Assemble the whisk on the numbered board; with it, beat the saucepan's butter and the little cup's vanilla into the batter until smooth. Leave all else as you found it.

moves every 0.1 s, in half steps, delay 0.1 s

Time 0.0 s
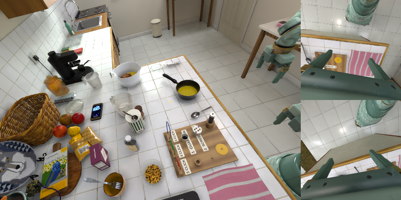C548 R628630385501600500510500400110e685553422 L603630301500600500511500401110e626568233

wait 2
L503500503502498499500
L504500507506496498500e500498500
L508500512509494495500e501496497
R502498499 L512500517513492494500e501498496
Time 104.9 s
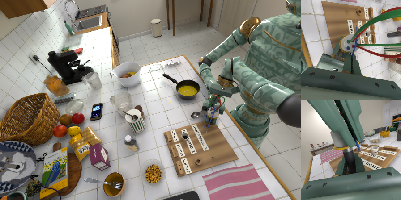C548 R555664342463500407407500537023e578659465 L555649358461587470408465519003e591591305

L506468517512510517500
L506468517514506516500e509504482
L502466518515498520500
L500466519516488522500
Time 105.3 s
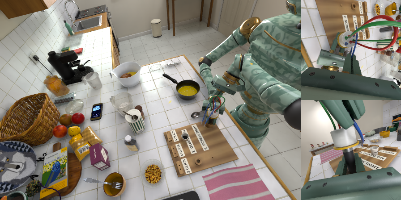C548 R555664342463500407407500537023e578659465 L557642361448583481415451521003e593590301

L496464518520476523500
L495464516522466522500
L494468513518468517500
L494474508515476512500
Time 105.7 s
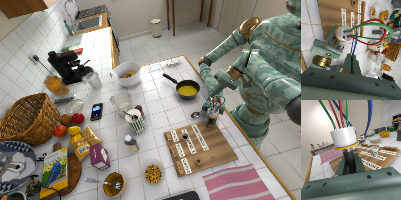C548 R555664342463500407407500537023e578659465 L556635365438576482423437497003e593583304

L497486503508486506500
hold
hold
hold
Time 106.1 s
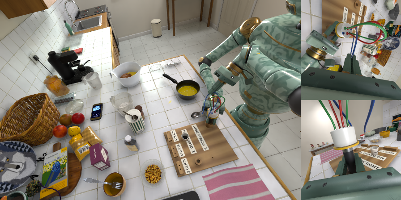C548 R555664342463500407407500537023e578659465 L555633366437575480426434487003e593581306

hold
L503500501
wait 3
L498490501504490507500
L496480501512480511500
L497466503519472513500
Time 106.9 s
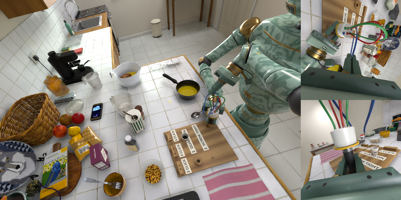C548 R555664342463500407407500537023e578659465 L555631366436574479428433482003e593579307

L499458503525470511500
L502452499528474508500
L506452498529482505500e520484477
L507452496528488501500e521494468
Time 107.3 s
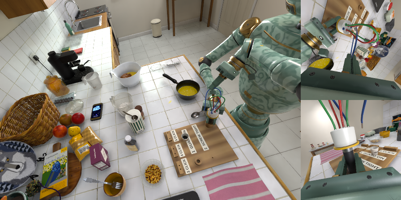C548 R555664342463500407407500537023e578659465 L555623366435574480438434457003e597573305

L507454496527492499500e521498468
L508454497527494497500
L506454498526494496500
L506456498525492492500
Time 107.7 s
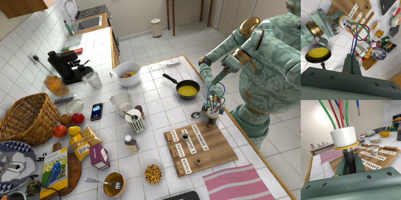C548 R555664342463500407407500537023e578659465 L556613365437577491441445441003e601572299

L504458499527490491500
L499456496527484491500
L496454493527480491500
L493452485527472491500
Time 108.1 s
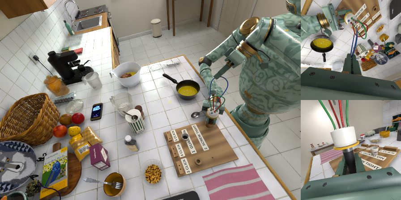C548 R555664342463500407407500537023e578659465 L556604364443582500444461427003e605570295

L490450478528462490500
L487446468529452492500
L484444459531446492500
L486442452531442492500
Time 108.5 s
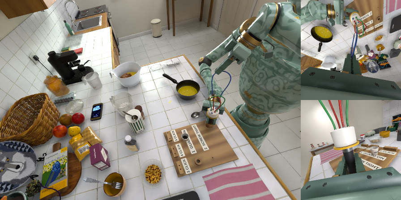C548 R555664342463500407407500537023e578659465 L554593359448585502467482407003e611563294

L487442448531440492500
L489450449525444494500
L492462452518448496500
L497480461509444497500e515472518
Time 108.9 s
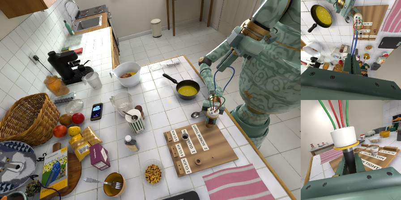C548 R555664342463500407407500537023e578659465 L551583349453588499507503400003e617557294

L501492472501438497500
L504502480497434499500
L507508483497434499500
L508518485499444498500
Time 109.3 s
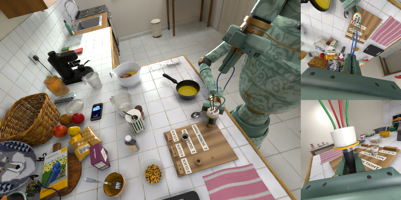C548 R555664342463500407407500537023e578659465 L551582343459589481550505413003e620549302

L507528489499458498500
L505540496500478500500
L503552503500492500500
L501560504
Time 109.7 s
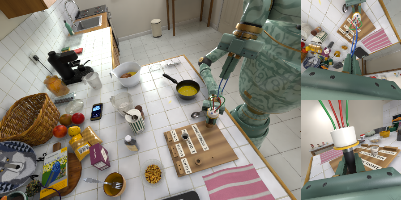C548 R555664342463500407407500537023e578659465 L552589341466589471570504429003e619548305

L501564504
L503564503
L503560503
L501550504e482524485
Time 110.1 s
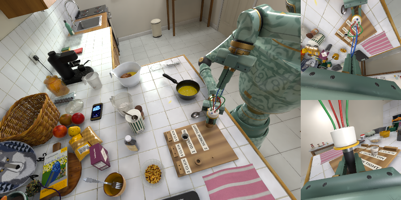C548 R555664342463500407407500537023e578659465 L552602342466589471571504429003e616552302

L501540502
L503526501
L503516501
hold
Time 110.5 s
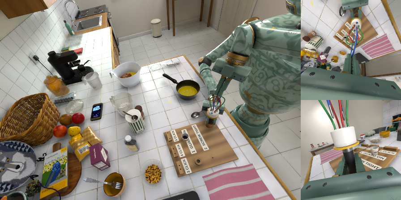C548 R555664342463500407407500537023e578659465 L552610342466589471571504429003e613555301

hold
hold
hold
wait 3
L499504503501500497500
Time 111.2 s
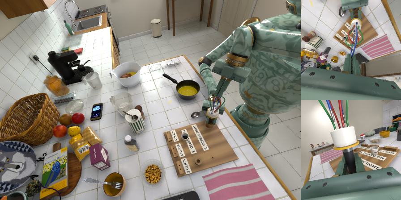C548 R555664342463500407407500537023e578659465 L552610342466590471571504429003e613555301

L497508505501502496500
L499510503
L501510502
hold
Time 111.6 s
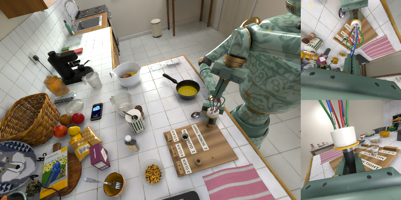C548 R555664342463500407407500537023e578659465 L551612343468590471570502429003e612556301

L502502499
L502500499
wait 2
L501500502
L501504502
L502506499
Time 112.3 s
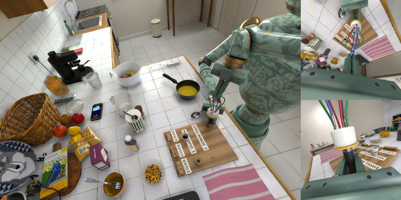C548 R555664342463500407407500537023e578659465 L551613343468590472570503429003e612556301

L502506499502500499500
L502506499
L501506502
L501508502
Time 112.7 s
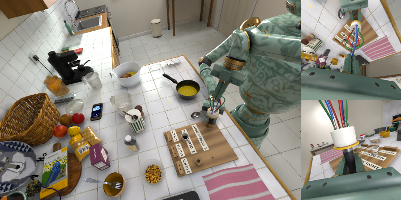C548 R555664342463500407407500537023e578659465 L552614342468591472570503429003e611557300

L501508502
L503508501
L503508501
L503508501
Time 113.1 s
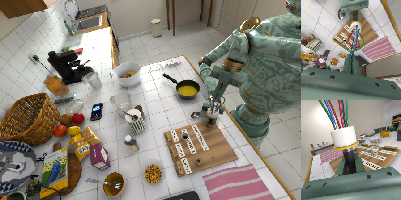C548 R555664342463500407407500537023e578659465 L552616343468590472570503429003e611558300

L503508501
L500498500
hold
L500500500
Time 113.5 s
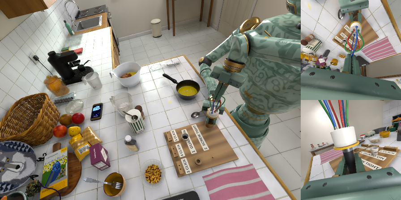C548 R555664342463500407407500537023e578659465 L552616343468590472570503429003e611558300

hold
hold
hold
L502504499
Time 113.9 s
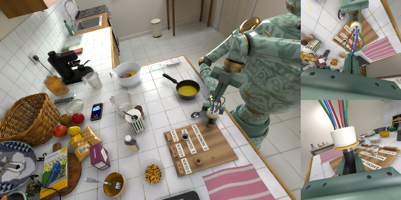C548 R555664342463500407407500537023e578659465 L552617343468590472570503429003e611558300

L502510499
L503516501
L500520500
L500520500
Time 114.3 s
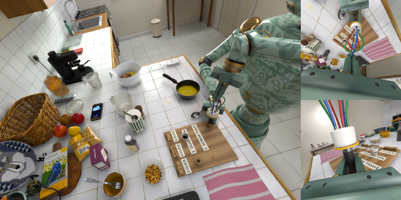C548 R555664342463500407407500537023e578659465 L552617343467590472570503429003e611558300

hold
hold
L502524499
L502526499
hold
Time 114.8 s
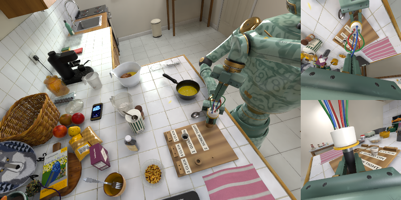C548 R555664343463499407407500537023e579660465 L552617343467590472570504429003e611558300

L501526497
hold
hold
L499516498
L499508498
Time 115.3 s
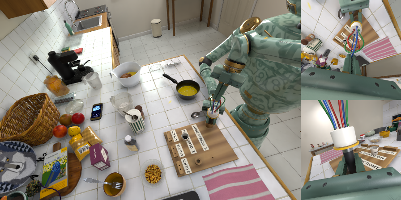C548 R555664342463500407407500537022e578659465 L552617343466590472570504429003e611558300

L499500498
L501492497
L502490499
hold
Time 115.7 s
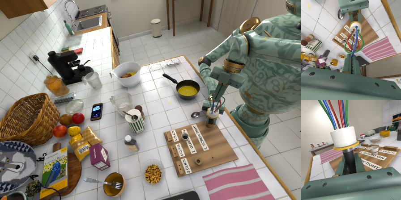C548 R555664342463501407407500537022e577658465 L552617343468591472570503429003e611558300

hold
hold
L502500499
hold
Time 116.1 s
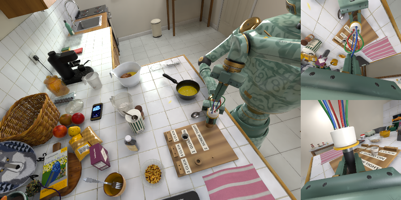C548 R555663342463501407407500537022e577658465 L552616343468591472570503429003e611557300

hold
L501496502
L501496502500500500511
hold
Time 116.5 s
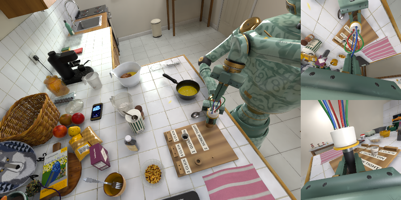C548 R555664342463501407407500537022e577658465 L552617343468591472570503429003e611557300

hold
hold
hold
L503496501
L505486503
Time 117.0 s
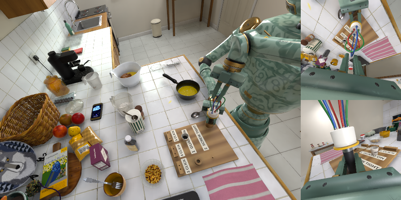C548 R555664342463500407407500537022e578659465 L552616343468591472570503429014e611557300

L506474506
L509464509500498500509
L506460506500502500500
L500462500500506500514
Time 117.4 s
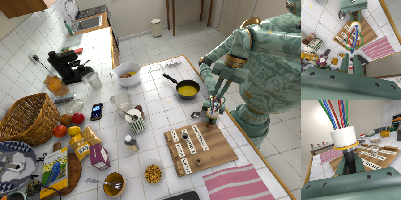C548 R555664342463500407407500537022e578659465 L553610344468591472570503429023e614554302

L485478486500518500500
L469502470502530499514
L453526455504544499500
L441542444504552501508
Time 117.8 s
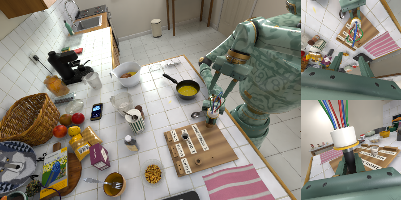C548 R555664342463500407407500537022e578659465 L548608340464591479558503418050e613561294

L439550443504556501500
L441552444503558503500
L449560454504558505500
L457572466503558508500
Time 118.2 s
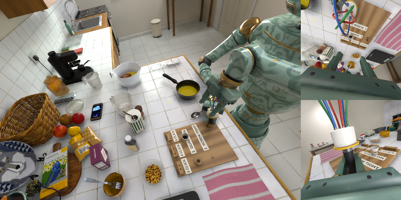C548 R555664342463501407407500537022e578659465 L536618328459591497520507402058e612581282

L466584482500558513500
L477594495499556517500
L482600502500556519500
L484600503500556519500
